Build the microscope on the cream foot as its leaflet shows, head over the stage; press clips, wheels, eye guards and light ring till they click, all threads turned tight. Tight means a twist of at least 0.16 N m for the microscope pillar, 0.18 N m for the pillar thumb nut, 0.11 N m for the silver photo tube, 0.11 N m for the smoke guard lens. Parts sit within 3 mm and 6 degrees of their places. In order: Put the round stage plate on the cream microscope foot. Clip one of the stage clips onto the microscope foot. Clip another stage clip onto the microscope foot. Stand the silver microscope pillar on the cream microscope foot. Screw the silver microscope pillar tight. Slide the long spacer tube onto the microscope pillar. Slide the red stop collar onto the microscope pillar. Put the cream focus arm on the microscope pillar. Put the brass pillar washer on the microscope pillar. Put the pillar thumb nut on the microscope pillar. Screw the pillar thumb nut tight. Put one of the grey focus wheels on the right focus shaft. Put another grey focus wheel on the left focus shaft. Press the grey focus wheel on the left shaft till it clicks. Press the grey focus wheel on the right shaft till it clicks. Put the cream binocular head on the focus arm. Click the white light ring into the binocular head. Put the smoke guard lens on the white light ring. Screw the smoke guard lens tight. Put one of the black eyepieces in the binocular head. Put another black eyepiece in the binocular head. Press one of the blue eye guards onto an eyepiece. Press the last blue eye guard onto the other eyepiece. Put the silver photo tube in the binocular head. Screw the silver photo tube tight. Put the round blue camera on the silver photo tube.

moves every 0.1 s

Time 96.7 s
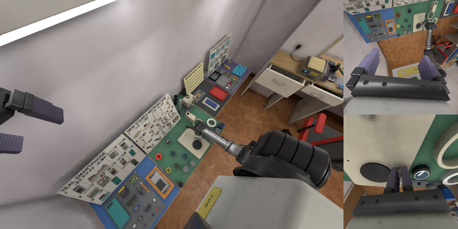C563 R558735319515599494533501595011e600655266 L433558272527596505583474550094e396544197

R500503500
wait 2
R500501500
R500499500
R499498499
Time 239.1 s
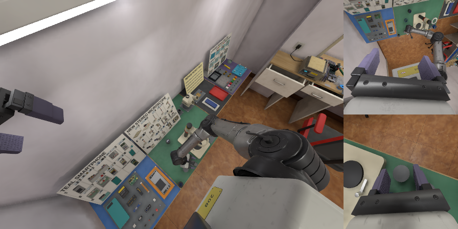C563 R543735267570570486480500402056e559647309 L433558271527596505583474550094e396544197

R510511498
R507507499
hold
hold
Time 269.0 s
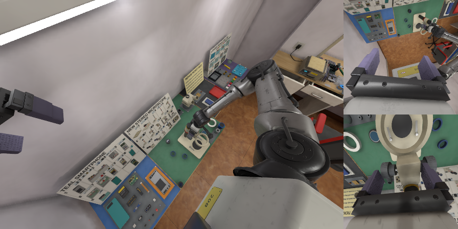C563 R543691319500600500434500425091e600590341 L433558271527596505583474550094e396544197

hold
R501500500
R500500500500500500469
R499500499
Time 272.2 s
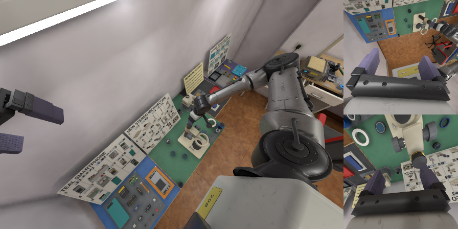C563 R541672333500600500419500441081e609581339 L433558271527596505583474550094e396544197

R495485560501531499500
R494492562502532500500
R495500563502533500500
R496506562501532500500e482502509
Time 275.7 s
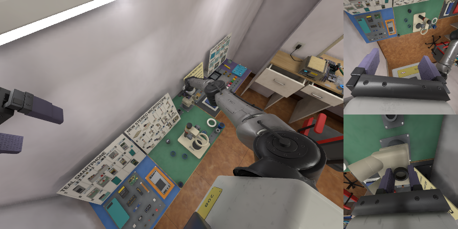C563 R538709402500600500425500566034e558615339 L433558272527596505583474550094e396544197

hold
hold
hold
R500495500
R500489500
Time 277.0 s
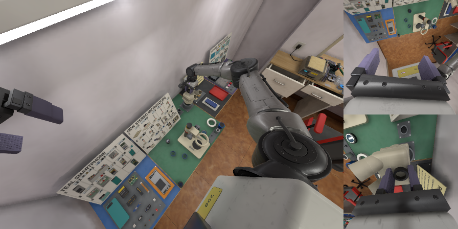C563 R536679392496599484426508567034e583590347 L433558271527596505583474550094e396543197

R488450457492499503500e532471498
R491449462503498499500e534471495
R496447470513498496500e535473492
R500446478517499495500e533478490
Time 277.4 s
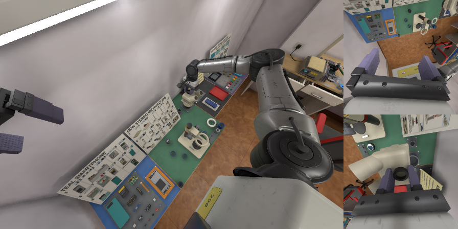C563 R532662377495598483425508565034e597579345 L433558271527596505583474550094e396544197

R502455488514500497500e523484492
R501468494508501498500e513490495
R500482498e505495498
Re500499500
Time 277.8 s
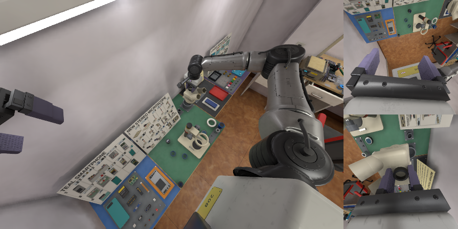C563 R533647372500600500425500566034e604574342 L433558271527596505583474550094e396544197

R500496501500500500500
hold
B499500500
B491500500
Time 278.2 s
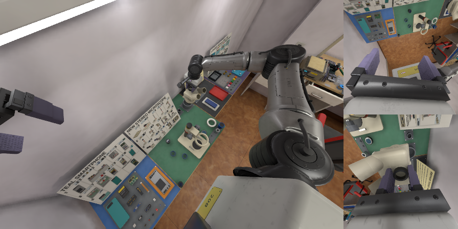C563 R533647372499600500425499566034e605574342 L433558271527596505583474550094e396544197

B477499500
B461499500
B448499500
R502498499499500499500 B442499500
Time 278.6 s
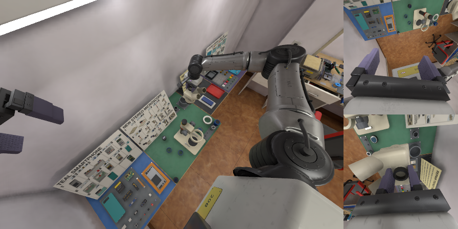C563 R533646369499600500425499566034e605573338 L434557268527596505583474550094e397543193

B443498500
B450499500
B461499500
B477499500
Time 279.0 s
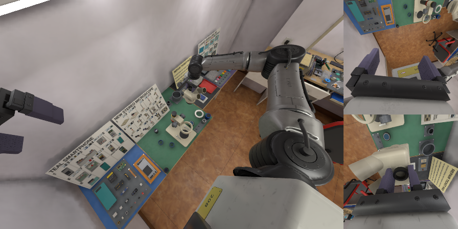C564 R534649365500600500424500565034e606576336 L436560263527596505582474551094e399545188

hold
hold
hold
hold
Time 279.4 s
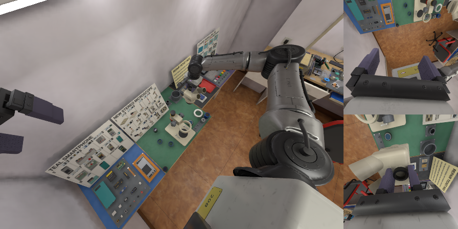C563 R529647372500600500424500565034e601574343 L431558270527596506582474551094e395543195

hold
hold
hold
R500498501 L500501501
R500502501e501505500 L500506501e500506500
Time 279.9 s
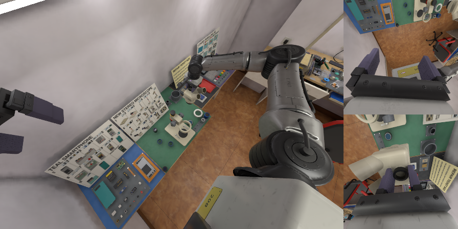C563 R529647372500600500424500565034e601574343 L431558270527596506582474551094e395543195

R500509501e501512500 L500512500e500513500
R500516500e501519500 L500519500e500520500
R500521500e500522500 L500524500e499523499
R500523501e500522500 L500527501e499524499
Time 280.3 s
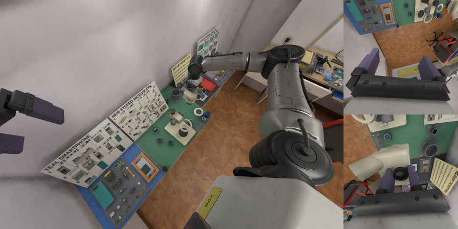C563 R530649372500600500424500565034e602576343 L432560270527596505582474551094e396545195

R500522501e500521500 L500525500e499523499
R500518501e500520500 L500521501e500522500
R500517501e501520500 L500521501e500522500
R500518501e501521500 L500522501e500522500
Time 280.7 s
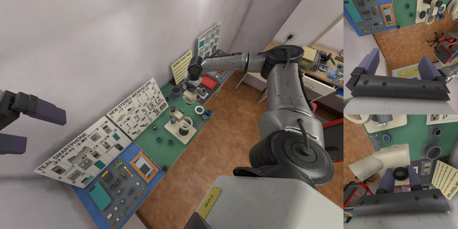C563 R535650370500600500425500566034e606578340 L435562269527596505582474550094e398547194

R500518501e501521500 L500522500e500522500
R500518501e501521500 L500522500e500522500
R500518501e501521500 L500521501e500522500
R500518501e501521500 L500521501e500522500
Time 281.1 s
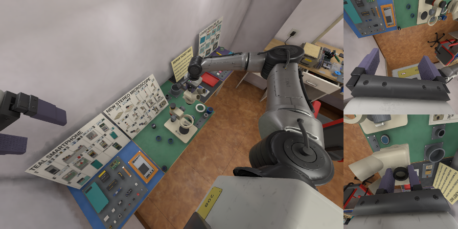C563 R531650372500600500424500565034e602576343 L432561270527596505582474551094e396545195

R500518500e501521499 L500521501e500522500
R500516501e501520499 L500519501e500520500
R500511501e502517499 L500514501e501516500
R500504501e502511499 L500508501e501510500
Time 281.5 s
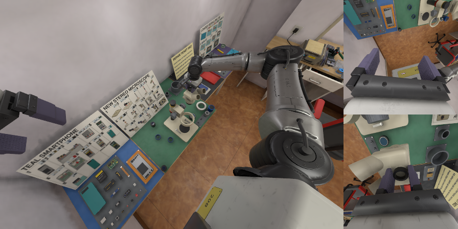C563 R529650372500600500424500565034e601576343 L431561269527596506581474552094e396546194

Le501504500
R500496501
L500500500
hold
hold
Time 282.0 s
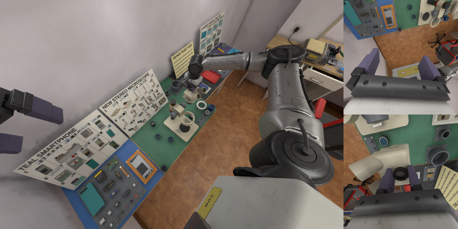C563 R531647372500600500425500566034e603575342 L432558271527596505583474550094e395544197

R500491499
R500483496
R499468490
R499454483
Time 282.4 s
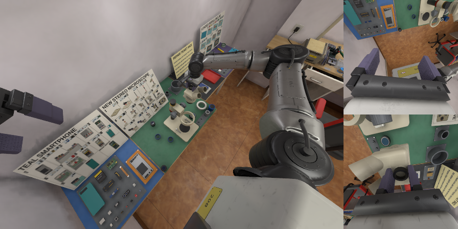C563 R531641370500600500425500566034e605574341 L432558271527596505583474550094e395544197

R500445476499500499500 L500500501
R502444471498500498500
R502452464497500497500
R500464456497499497500
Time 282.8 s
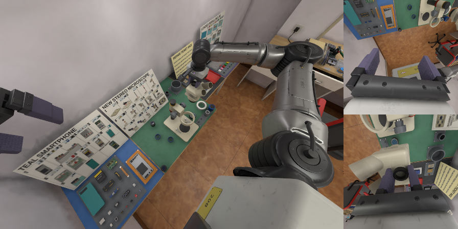C563 R532621358502600498425503566034e609570339 L432559271527596505583474550094e395544197

R493484450
R485502448501500501500e493499505
R480515452502500502500e485501509
R479520459e479504511
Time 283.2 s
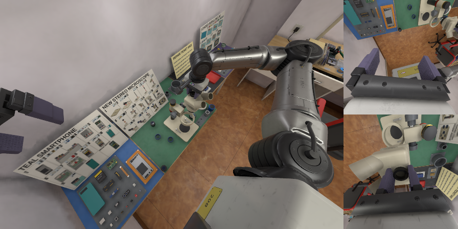C563 R526620338501600499425501566034e607570340 L432559271527596505583474550094e395544197

R484518473e480503511
R491512485
R497505495
hold
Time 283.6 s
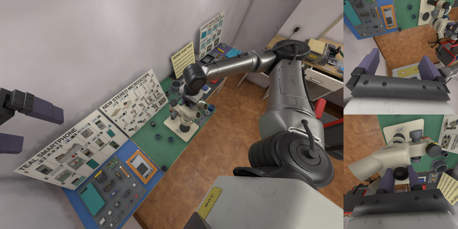C563 R522627330501600499425502566034e602571343 L432559271527596505583474550094e395544197

hold
hold
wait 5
R499497501
R499497502
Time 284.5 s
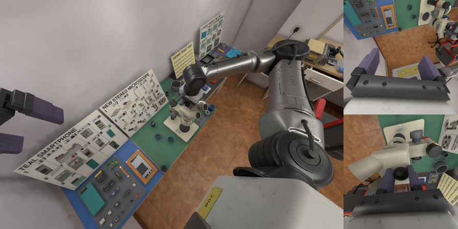C563 R522627330501600499425502566034e601571343 L432559271527596505583474550094e395544197

hold
hold
hold
R500500500
R501504500
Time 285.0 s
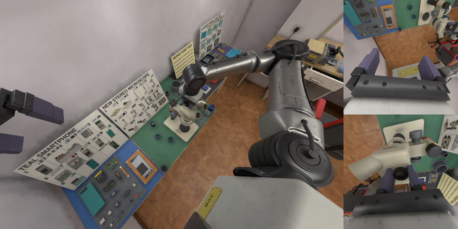C563 R522628330501600499425502566034e601571343 L432559271527596505583474550094e395544197

R501509500
R501511499
R500510499
R500507500
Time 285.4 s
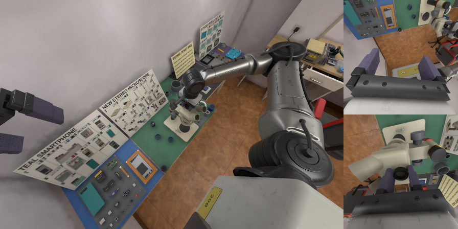C563 R522633330501600499425502566034e601573343 L432559271527596505583474550094e395544197

R500505501
R500503502500499499500
R499501501
R500499500
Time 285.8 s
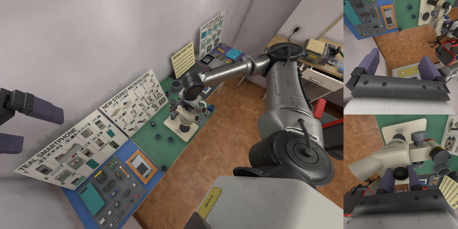C563 R522636330502600499424502565034e600574343 L432559271527596505583474550094e395544197

R500498500
hold
R500497501
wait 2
R500500500
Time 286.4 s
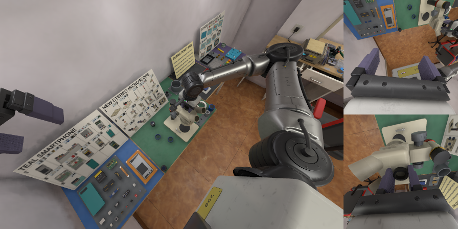C563 R522636330502600499424502565034e600574343 L432559271527596505583474550094e395544197

R500505500
R500510500
R500511501
R500508501
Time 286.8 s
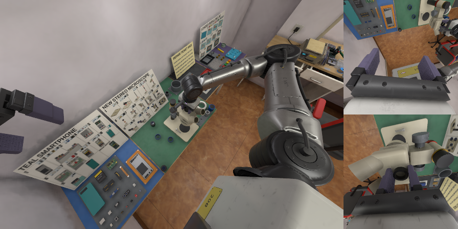C563 R522641330502600499424502565034e599575344 L432559271527596505583474550094e395544197

R500503501
hold
hold
R500497501
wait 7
R500500501500500500510
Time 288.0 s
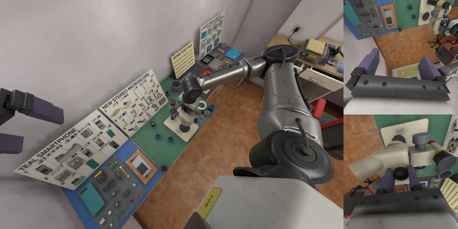C563 R522642330502600499424502565034e599576344 L432559271527596505583474550094e395544197

hold
R500501501
hold
hold
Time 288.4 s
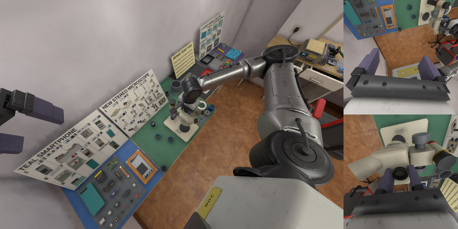C563 R522642330501600499424501565042e599576344 L432559271527596505583474550094e395544197

hold
hold
hold
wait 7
R501500499
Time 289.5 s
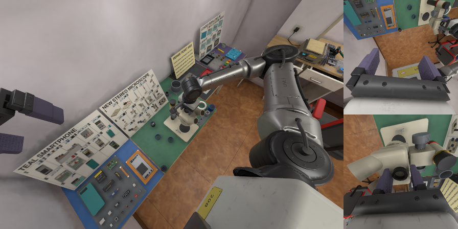C563 R522642330502600499424502565044e599576344 L432559271527596505583474550094e395544196

hold
hold
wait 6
R499496500
R499490501
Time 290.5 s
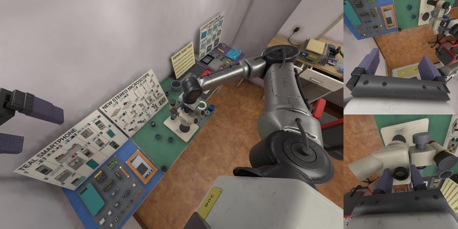C563 R522642330502600499424502565044e599576343 L432559271527596505583474550094e395544196

R496484506
R493482514
R486489528500499500500
R483500542500498500490
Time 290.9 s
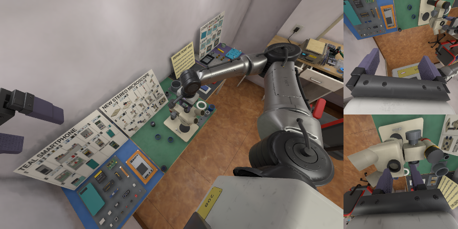C563 R519636336502600499424502565044e598574344 L432559271527596505583474550094e395544196

R485512552500496501500
R491521555500494501500
R501530553500493501500
R510536550500493501500e496506501
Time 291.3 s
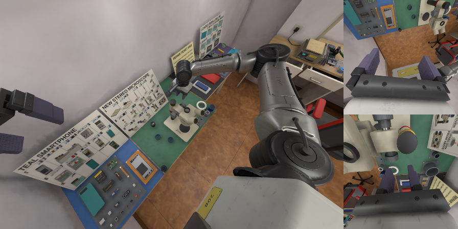C563 R515644357501600498419502559034e593577346 L432559271527596505583474550094e395544196

R520541545500493502500
R526543540501493501500
R532546532501494501500
R535547527501495500500
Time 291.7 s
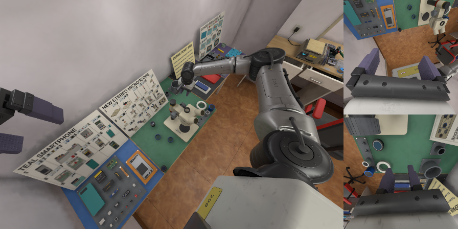C563 R525661374499600498414501551034e593581345 L432559271527596505583474550094e395544196

R539548521502497500500
R542549516502497500500
R545549510501497500500
R545548505501497500500e505511496
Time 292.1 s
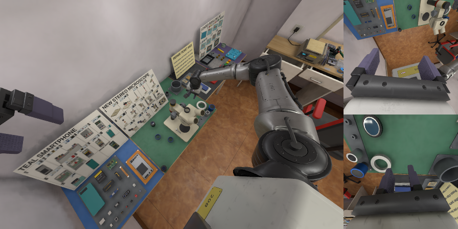C563 R541681381500600499412500547034e596586343 L432559271527596505583474550094e395544196

R540544501
R532538498501498500500
R521528497
R510517498
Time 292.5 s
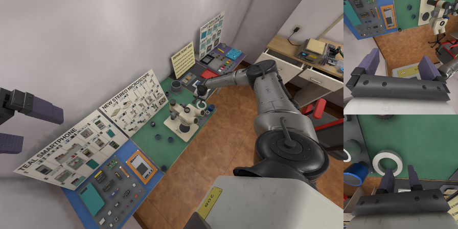C563 R555697380500600500410500545034e597591342 L432559271527596505583474550094e395544196

R503507500
hold
hold
hold
hold
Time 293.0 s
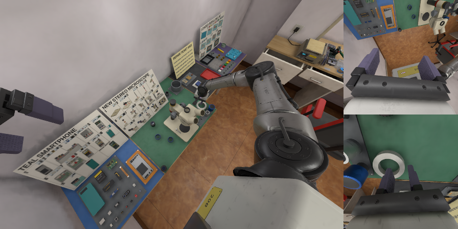C563 R556698380500600500410500545034e596592342 L432559271527596505583474550094e395544196

R500504500
R500510500
R500517499
R500520499
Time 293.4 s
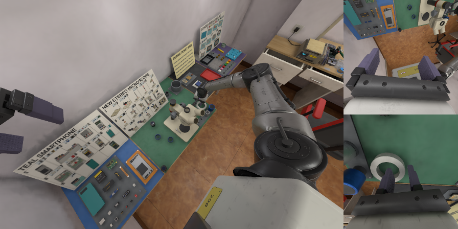C563 R556703380500600500411500545034e594595342 L432559271527596505583474550094e395544196

R500517500
R500511500
R500505500
R501502500
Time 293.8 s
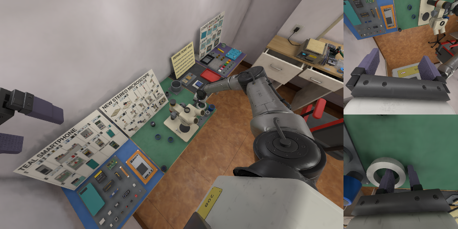C563 R556707380500600500411500545034e592598342 L432559271527596505583474550094e395544196

hold
R500500500500500500475
hold
hold
hold
